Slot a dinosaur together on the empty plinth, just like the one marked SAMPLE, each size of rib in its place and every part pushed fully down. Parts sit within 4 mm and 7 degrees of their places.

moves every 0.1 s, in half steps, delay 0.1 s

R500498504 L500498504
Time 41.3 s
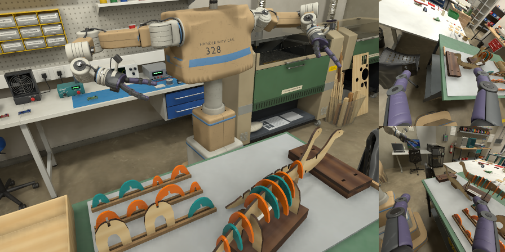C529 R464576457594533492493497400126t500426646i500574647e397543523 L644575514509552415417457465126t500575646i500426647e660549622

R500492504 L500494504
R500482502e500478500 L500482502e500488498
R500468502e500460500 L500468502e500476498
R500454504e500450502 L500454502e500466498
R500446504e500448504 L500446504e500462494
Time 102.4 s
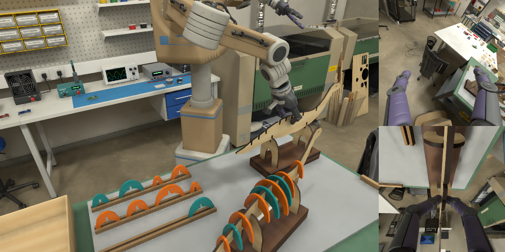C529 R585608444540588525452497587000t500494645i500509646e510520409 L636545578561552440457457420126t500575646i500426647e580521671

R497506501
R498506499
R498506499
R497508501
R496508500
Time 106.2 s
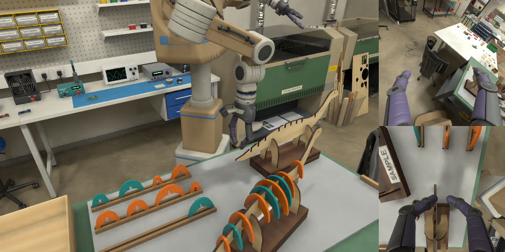C529 R532615422485599494456498590017t500483646i500517646e504516407 L636545578561552440457457420126t500575646i500426647e580521671

R418540467482502532500
R418544467482502530500
R421548470486502525500
R438548477492500514500
R453544482495500507500
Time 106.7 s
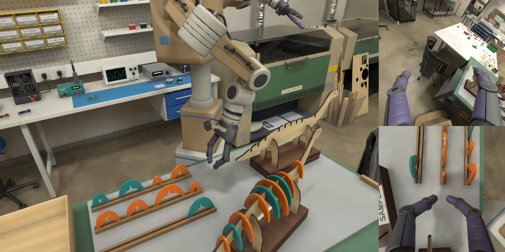C529 R511628413462591483458499591017t500483646i500517646e508525409 L636545578560552440457457420126t500575646i500426647e580521671

R472532489
R485520494
R494508498
hold
hold
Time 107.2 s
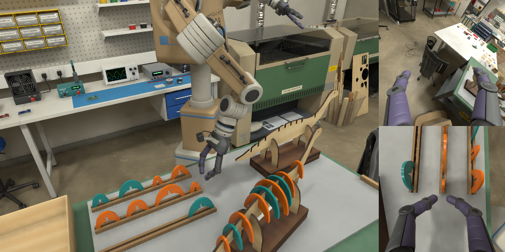C529 R508633411461590482458500591017t500483646i500517646e507528409 L636545578561552440457457420126t500575646i500426647e580521671

R492514499
R482532496
R478542492
R478542492
R482530496500498500500
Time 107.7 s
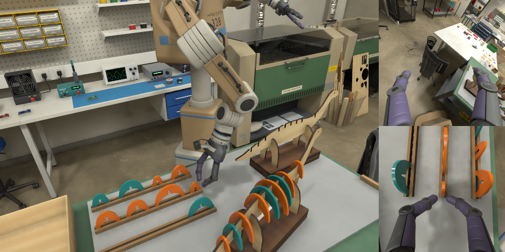C529 R504642410461590482458500591017t500483646i500517646e507532411 L636545578560552440457457420126t500575646i500426647e580521671

R488520498
R494508500
hold
hold
hold
Rt500504500i500495500
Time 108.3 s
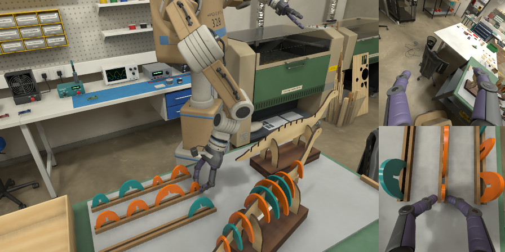C529 R502645409461590482457500590017t500483646i500517646e507534411 L636545578561552440457457420126t500575646i500426647e580521671

R498498499
Rt500504500i500495500
Rt500504501i500499500
Rt500504500i500500499
Rt500505500
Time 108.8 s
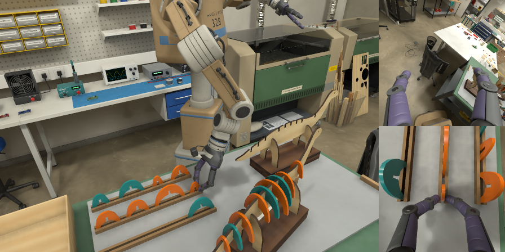C529 R502645409461590482457500590008t500490646i500515647e507534411 L636545578561552440457457420126t500575646i500426647e580521671

Rt500505500
Rt500501500i500498500
Rt500505497i500489496
Rt500514492i500476489
Rt500522486i500465479
Rt500523486i500464478
R499486502
R499468502
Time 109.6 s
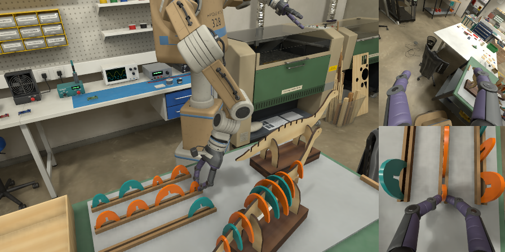C529 R502645409461590482457500590006t500492646i500515647e507534411 L636545578561552440457457420126t500575646i500426647e580521671

R507450503t500521487i500468480
R523446500
R549446501500494500500
R574446502499486502500
R588450503499478502500
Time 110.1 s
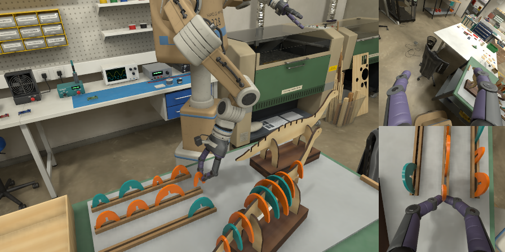C529 R512631409462590480453500588000t500495644i500511645e509527410 L635545578561552440457457420126t500575646i500426647e580521671

R593456503499470502500
R590462504499464502500e574478524
R586468505499464502500e573476527
R584468504499464502500
R583468506499464502500e561476531
